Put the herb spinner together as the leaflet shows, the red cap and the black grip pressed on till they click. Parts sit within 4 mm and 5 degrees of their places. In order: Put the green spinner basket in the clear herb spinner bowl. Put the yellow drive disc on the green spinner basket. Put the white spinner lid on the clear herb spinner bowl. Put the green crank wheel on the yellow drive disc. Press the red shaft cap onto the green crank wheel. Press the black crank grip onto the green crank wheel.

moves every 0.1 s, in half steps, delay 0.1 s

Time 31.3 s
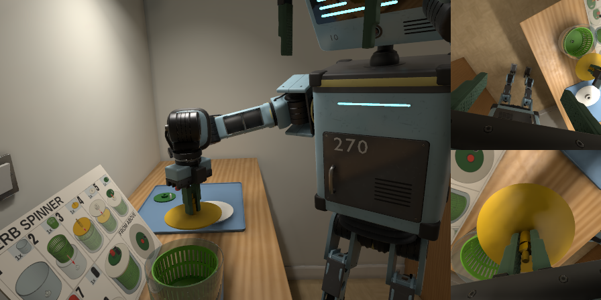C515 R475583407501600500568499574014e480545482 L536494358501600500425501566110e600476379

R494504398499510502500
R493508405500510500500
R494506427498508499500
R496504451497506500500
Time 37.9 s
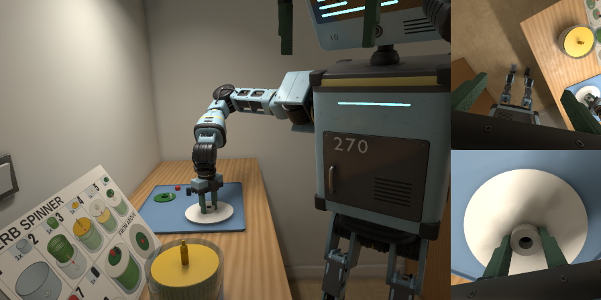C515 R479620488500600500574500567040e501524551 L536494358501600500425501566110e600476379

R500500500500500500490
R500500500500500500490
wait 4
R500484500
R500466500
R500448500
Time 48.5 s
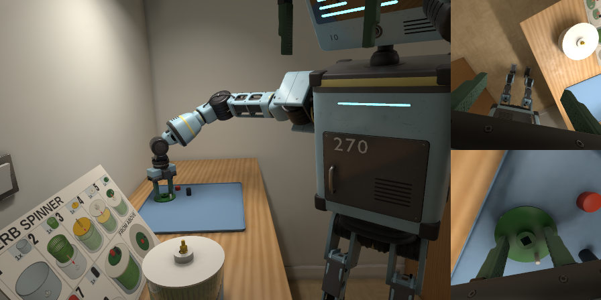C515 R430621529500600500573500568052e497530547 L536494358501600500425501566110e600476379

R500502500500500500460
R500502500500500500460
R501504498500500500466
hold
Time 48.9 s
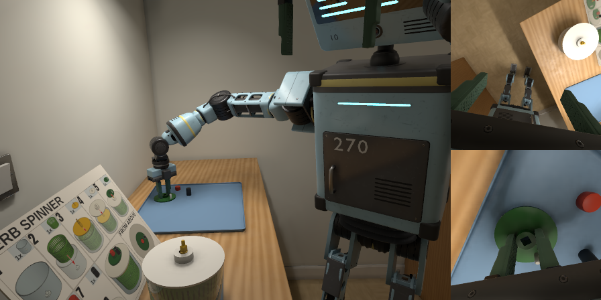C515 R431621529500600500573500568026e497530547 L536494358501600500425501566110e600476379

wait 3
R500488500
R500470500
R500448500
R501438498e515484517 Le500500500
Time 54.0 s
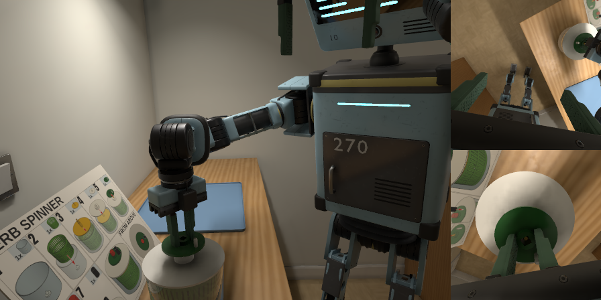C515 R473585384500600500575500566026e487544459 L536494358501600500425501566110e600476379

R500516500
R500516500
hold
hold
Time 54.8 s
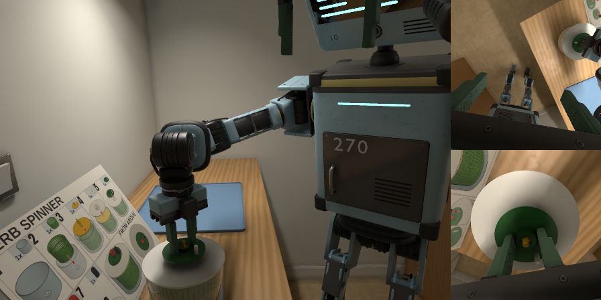C515 R473589384499600500575501566046e488546459 L536494358501600500425501566110e600476379

hold
R500492500e497488500
R500472500
R495454516
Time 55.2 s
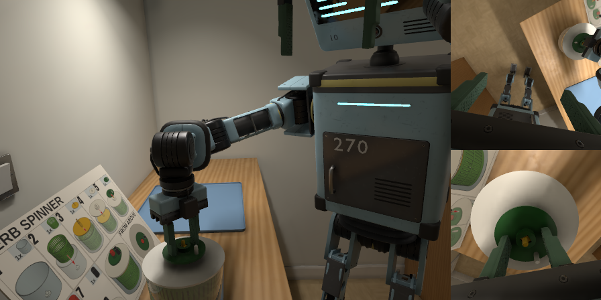C515 R473585384500600500575500567046e487543459 L536494358501600500425501566110e600476379

R490452548
R485466577
R481486595
R479504603
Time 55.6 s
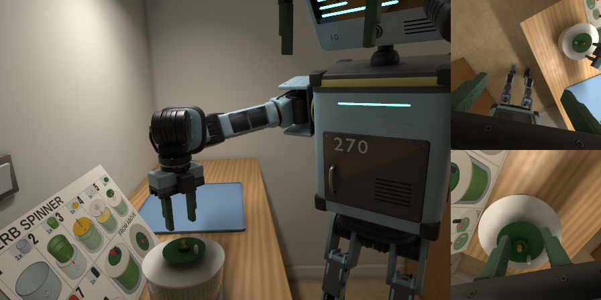C515 R470579401499600500575501566046e482542473 L536494358501600500425501566110e600476379

R479512603
R480516602e489502604
R480520602e495498603
R480522602e502496601
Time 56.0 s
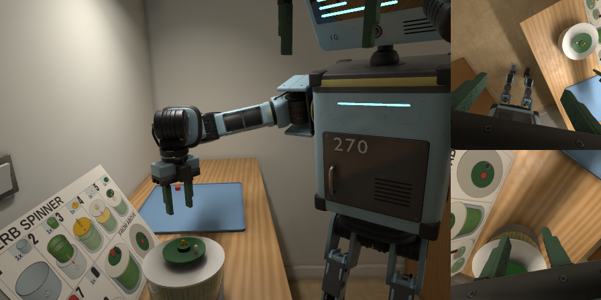C515 R465583424500600499575501566046e479543496 L536494358501600500425501566110e600476379

R480522602
R480520602
R480522602
R480522602
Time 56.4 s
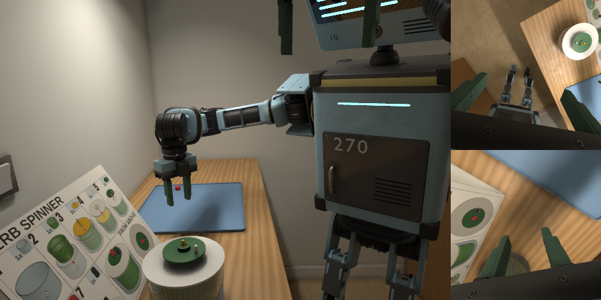C515 R461588446500600499575500566046e482542518 L536494358501600500425501566110e600476379

R482522600
R482522600
R479522601502498501500
R479522601
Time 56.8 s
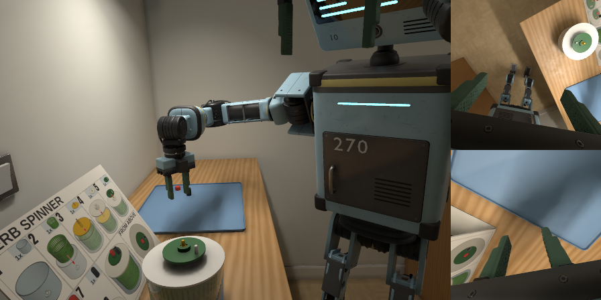C515 R457593468500600500574500567046e490535536 L536494358501600500425501566110e600476379

R482520600
R482520600
R479522601
R479522601
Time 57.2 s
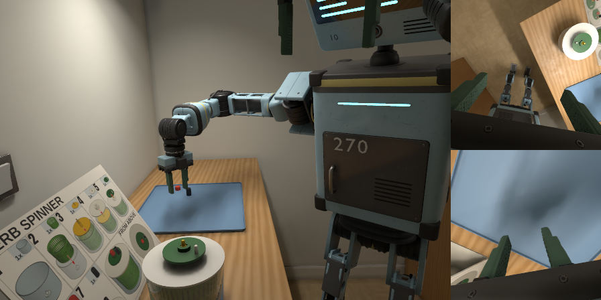C515 R453597488500600500574500567046e498526549 L536494358501600500425501566110e600476379

R479522601
R479522601e534478532
R480520602e528480525
R480520602e525480520
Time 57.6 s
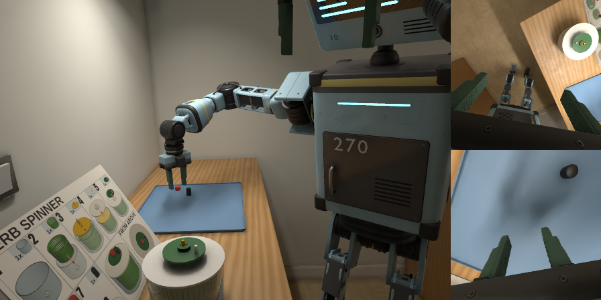C515 R449602510500600500574500567046e506520556 L536494358501600500425501566110e600476379

R480522602
R480522599
R479522601500500500500
R480522599
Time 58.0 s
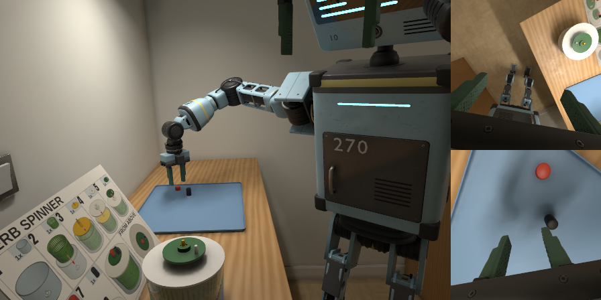C515 R445607532500600500574500567046e509517558 L536494358501600500425501566110e600476379

R481522598
R483524579
R490528548
R495524522
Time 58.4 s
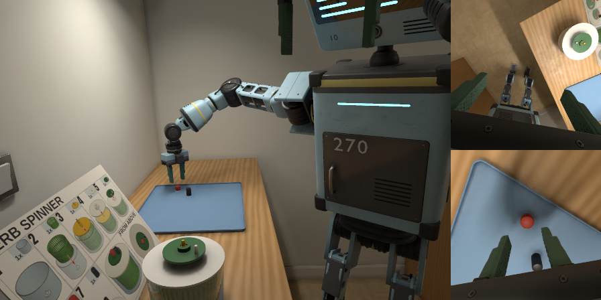C515 R441612549500600500574500567046e508519558 L536494358501600500425501566110e600476379

hold
R500502500
hold
hold
R498514499
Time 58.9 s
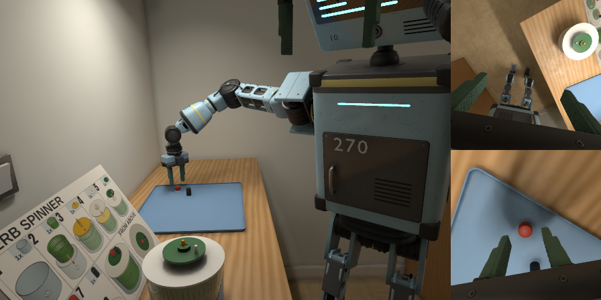C515 R441614550500600500574500567046e508520558 L536494358501600500425501566110e600476379

R498528499
R500532500
R499528502
R500520500
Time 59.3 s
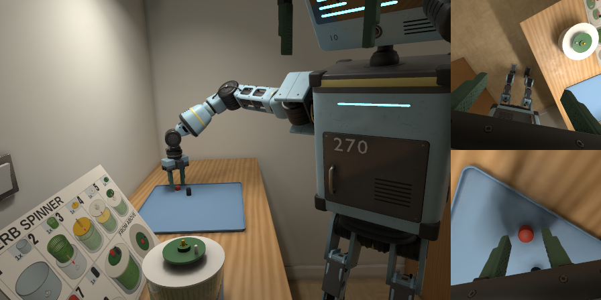C515 R441620550500600500574500567046e505522556 L536494358501600500425501566110e600476379

R500512500
R500506500
hold
hold
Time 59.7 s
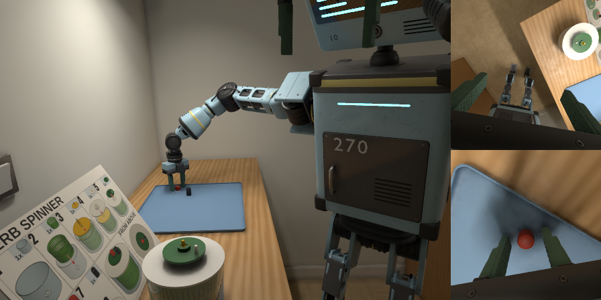C515 R441622550500600500574500567046e505523556 L536494358501600500425501566110e600476379

R500500500500500500460
R500500500500500500460
R500500500500500500460
hold
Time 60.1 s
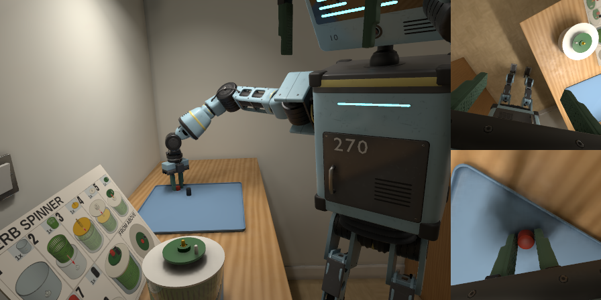C515 R441622550500600500574500567023e505523556 L536494358501600500425501566110e600476379

hold
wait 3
R500484500
R500466500
R500448500
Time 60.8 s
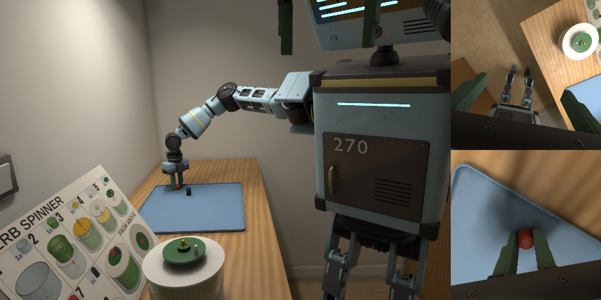C515 R441618550500600500574500567022e506521556 L536494358501600500425501566110e600476379

R500440500
R500448500
R501464498
R500482500
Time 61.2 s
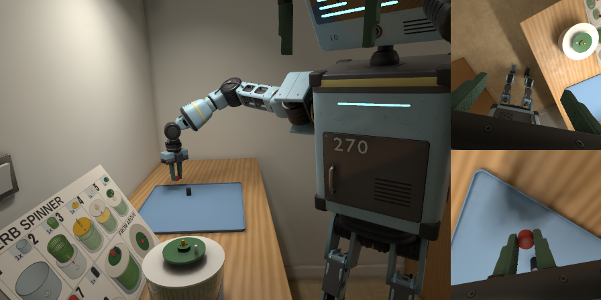C515 R441608550500600500574500567022e510517559 L536494358501600500425501566110e600476379

hold
hold
R503496480
R509492456500498500500
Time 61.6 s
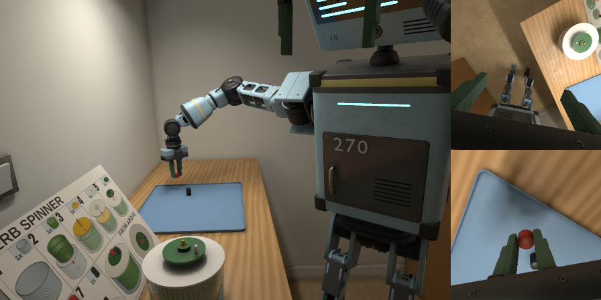C515 R441606548500600500574500567022e510517559 L536494358501600500425501566110e600476379

R515486430e503498502
R518482410
R518480400
R521480399
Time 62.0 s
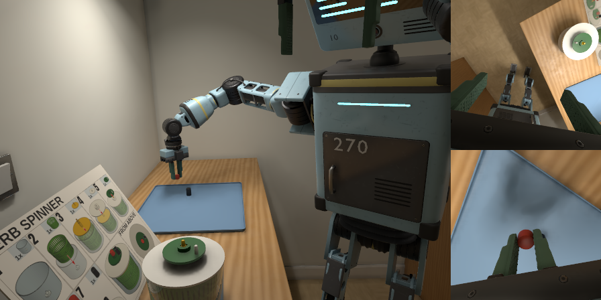C515 R445603530500600500574500568022e510516559 L536494358501600500425501566110e600476379

R523480398
R521480397
R520480398
R520480398
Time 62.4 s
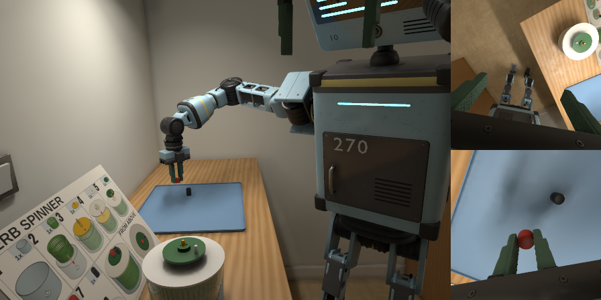C515 R449598508500600500574500568022e505519555 L536494358501600500425501566110e600476379

R520482398
R520482398
R520480398
R521480397
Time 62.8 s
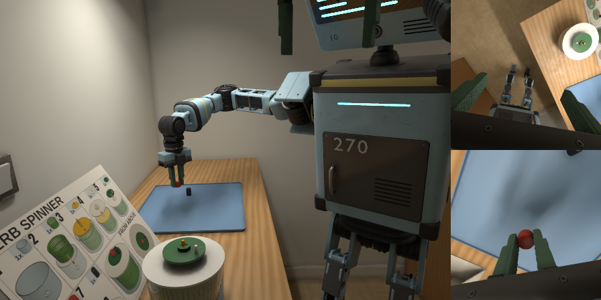C515 R453594488500600500574500567022e497526548 L536494358501600500425501566110e600476379

R520480398
R520480398
R521480399e460540428
R520482398e463534422
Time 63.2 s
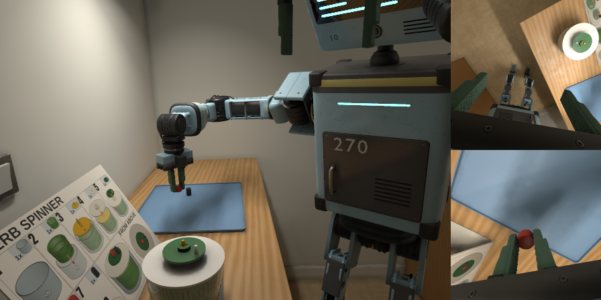C515 R458589463500600500574500568022e488536534 L536494358501600500425501566110e600476379

R520480398
R521482399
R520480398
R520482398
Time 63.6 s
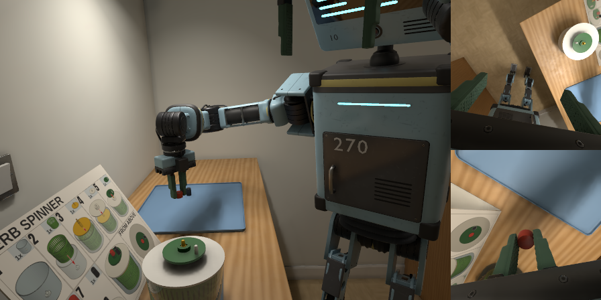C515 R462585443500600500574500568022e482543514 L536494358501600500425501566110e600476379

R520482398
R521480397498500499500
R521480397
R521482397e502482402
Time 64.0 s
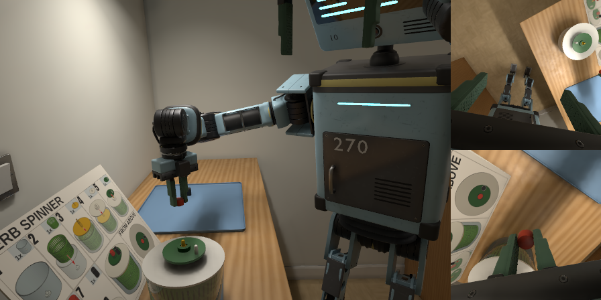C515 R467580418501600500574500568022e480545492 L536494358501600500425501566110e600476379

R520484398e505470404
R520486398e513476403
R521498399e522488402
R518504404
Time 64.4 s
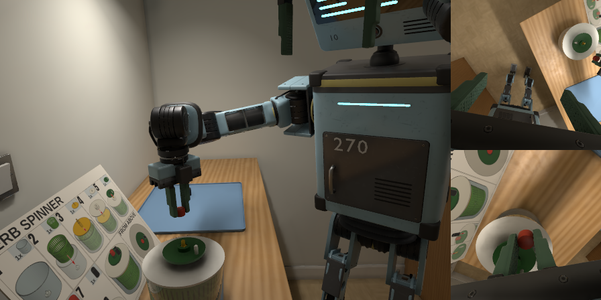C515 R471578395500600500574500568022e482540470 L536494358501600500425501566110e600476379

R513508426
R510510452
R506506477
hold
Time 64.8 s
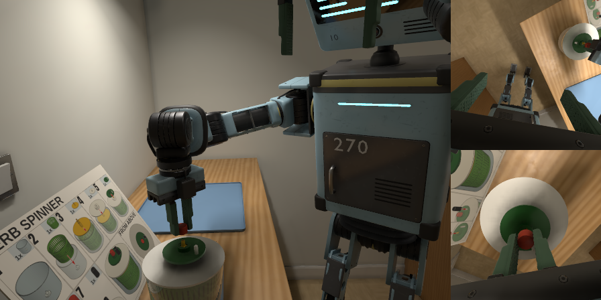C515 R473579384500600500574500568022e487540459 L536494358501600500425501566110e600476379

hold
R499500502
R497502500
R498510499
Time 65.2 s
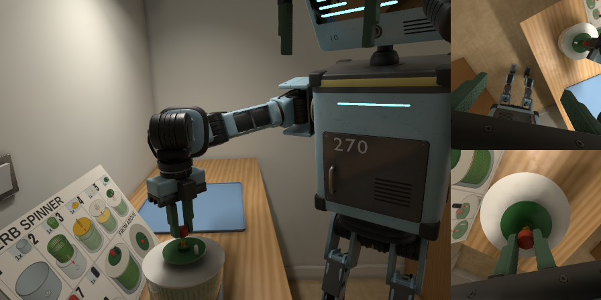C515 R473579384500600499574500568022e487540459 L536494358501600500425501566110e600476379

R500520500
R499520502
R499516502
R500512500
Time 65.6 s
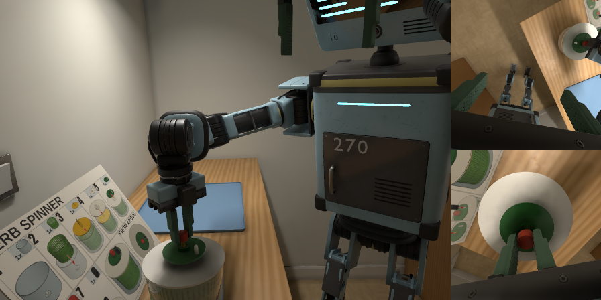C515 R473583384500600500574500568022e487542459 L536494358501600500425501566110e600476379

R500510500
R500506500
hold
hold
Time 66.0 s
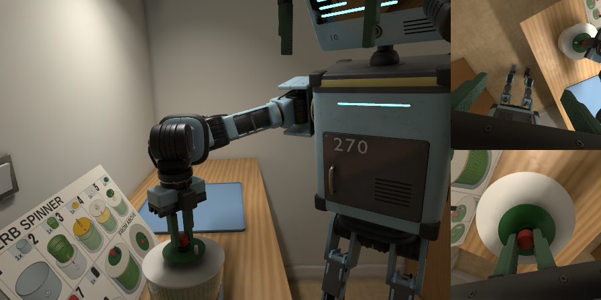C515 R473585384500600500574500568022e487542459 L536494358501600500425501566110e600476379

hold
R500506500
R500512500
R500514500
R500518500
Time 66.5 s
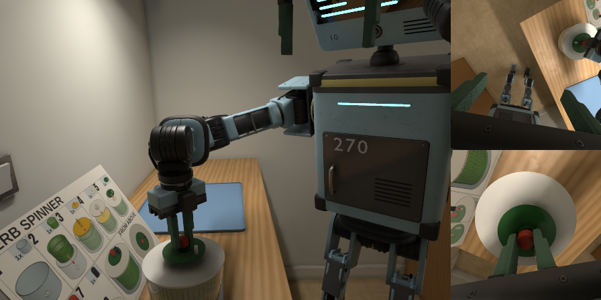C515 R473585384500600499574501568022e487543459 L536494358501600500425501566110e600476379

R500518500
hold
hold
hold
R500506500
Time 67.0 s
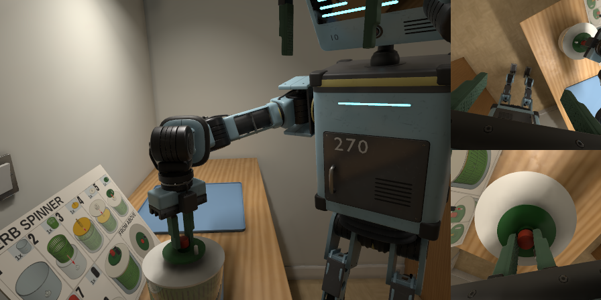C515 R473586384500600499574501568022e487543459 L536495358501600500425501566110e600476379

R500496500
R500494500
R500494500
hold
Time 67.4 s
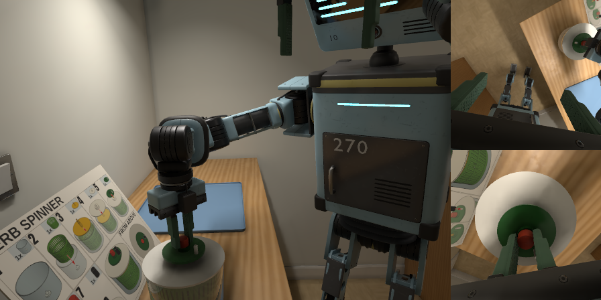C515 R473585384500600500574500568022e487543459 L536494358501600500425501566110e600476379

hold
hold
R500504500
R500508500500500500521
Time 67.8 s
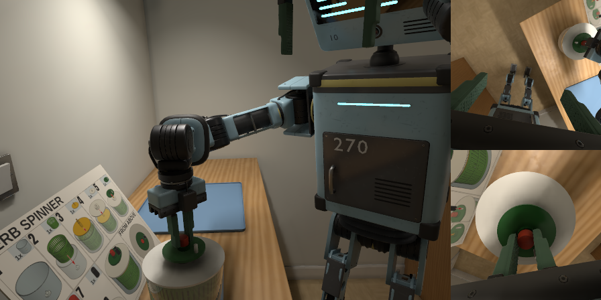C515 R473585384500600499574500568022e487543459 L536494358501600500425501566110e600476379

hold
hold
hold
R500498500
R500480500
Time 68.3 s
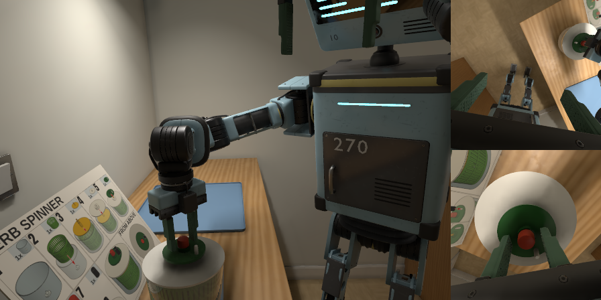C515 R473586384500600499574501568043e487543459 L536494358501600500425501566110e600476379

R499460507
R496460537
R490472574e471492572
R487490597e468500595
